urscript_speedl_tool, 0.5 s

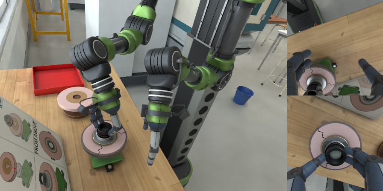R -57 447 405, -1 100 0, -78 -1 63, 36, tips 0 -27 144, 12 26 146, -12 27 146. L 83 425 348, 1 100 0, 1 0 -100, 104, tips 0 61 146, 12 -60 147, -12 -60 147. Base. Camera 577, 9 60 80, 99 -15 0

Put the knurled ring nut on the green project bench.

speedl(in_tool([0.000, 0.000, -0.004, -0.01, 0.01, 0.00]), a=5) # right
rq_move(211) # right
set_thumb([0.000, 0.000, 0.000]) # right
set_index([0.000, 0.000, 0.000]) # right
set_middle([0.000, 0.000, 0.000]) # right
speedl(in_tool([0.000, 0.000, 0.000, 0.00, 0.00, 0.00]), a=5) # left
rq_move(43) # left
set_thumb([0.000, 0.000, 0.000]) # left
set_index([0.000, 0.000, 0.000]) # left
set_middle([0.000, 0.000, 0.000]) # left
set_base([0.000, 0.000, 0.000])
